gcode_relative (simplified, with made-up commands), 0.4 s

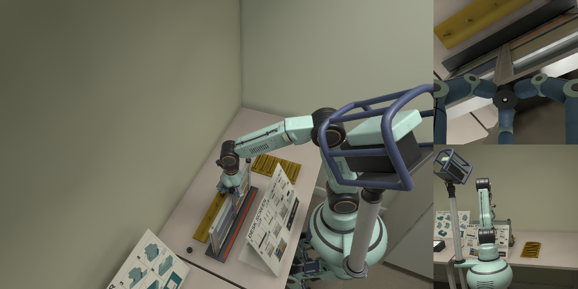R 410 57 248, 0 0 -100, -93 -38 0, 23, tips 0 -19 131, 17 9 131, -17 10 132. Base. Camera 213 721 1266, 24 -65 -72, -96 -27 -8

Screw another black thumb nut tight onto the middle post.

G91 G1 X0.1 Y0.1 Z-0.4 A0.0 B-0.1 C31.5 S31.2
M100 (thumb) 0.0 -5.7 1.0
M100 (index) 4.4 2.9 1.1
M100 (middle) -5.1 3.2 1.1
